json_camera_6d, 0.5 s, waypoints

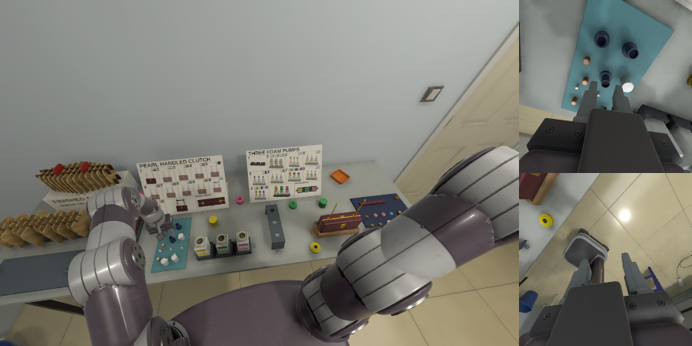R 436 272 582, 0 69 73, 90 32 -31, 53. L -424 285 881, 1 70 72, 94 -25 23, 28. Base. Camera 911, 0 -69 -73
{"right": {"position": [0.436, 0.272, 0.582], "rotation": [0.442, -0.653, 0.615, 0.897, 0.318, -0.307], "gripper": 0.053}, "left": {"position": [-0.424, 0.285, 0.881], "rotation": [-0.341, -0.673, 0.656, 0.940, -0.252, 0.230], "gripper": 0.028}, "base": [0.000, 0.000, 0.000]}

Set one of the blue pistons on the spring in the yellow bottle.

{"right": {"position": [0.436, 0.272, 0.582], "rotation": [0.442, -0.653, 0.615, 0.897, 0.318, -0.307], "gripper": 0.053}, "left": {"position": [-0.424, 0.312, 0.910], "rotation": [-0.342, -0.677, 0.652, 0.940, -0.251, 0.232], "gripper": 0.028}, "base": [0.000, 0.000, -0.001]}
